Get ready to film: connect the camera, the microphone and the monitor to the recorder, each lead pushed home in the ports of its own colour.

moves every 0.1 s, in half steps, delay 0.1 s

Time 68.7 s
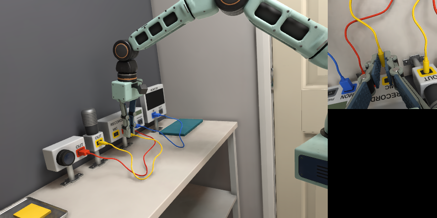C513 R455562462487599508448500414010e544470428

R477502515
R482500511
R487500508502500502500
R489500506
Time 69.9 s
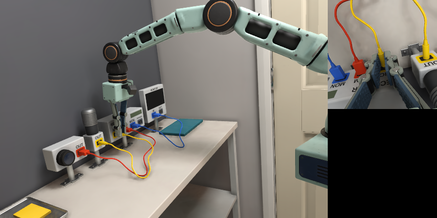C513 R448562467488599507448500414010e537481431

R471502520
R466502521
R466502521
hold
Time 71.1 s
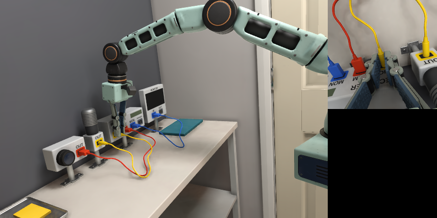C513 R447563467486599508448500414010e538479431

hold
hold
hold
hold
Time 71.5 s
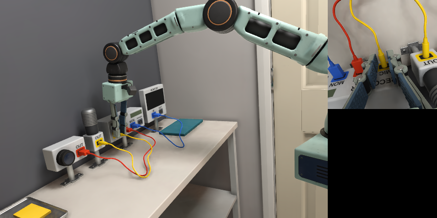C513 R447563467486599508448500414021e538478431

R505492497
R511480494
R527466484
R543456474500500500540
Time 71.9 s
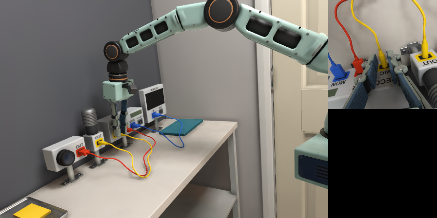C513 R449560466486599508448500414021e542473429

R560448463498500500540
R572446457498500498540
R574452455500500498540
R565460458500500498540
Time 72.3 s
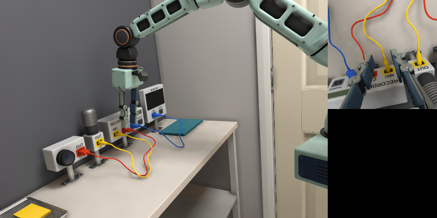C513 R462549458486599508448500414050e555457423

R554470466498500498533
R541476474
R527484482
R518490489
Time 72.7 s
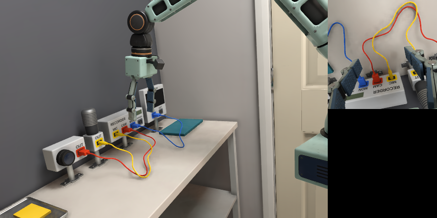C513 R473542451486599508448500414089e565449419

R509494495
R502498498
hold
hold
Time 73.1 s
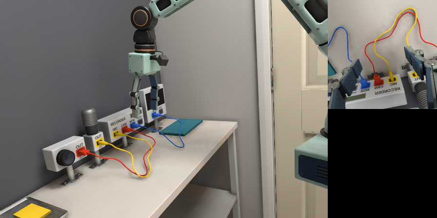C513 R475541450486599508448500414089e565449418

hold
hold
hold
hold
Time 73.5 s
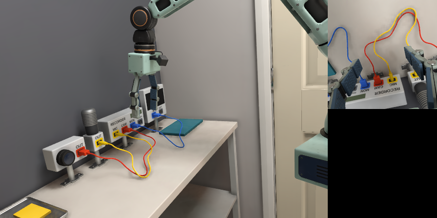C513 R475541450486599508448500414089e565449418

hold
hold
hold
hold
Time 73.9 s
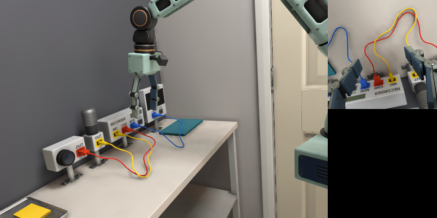C513 R475541450486599508448500414089e565449418

done
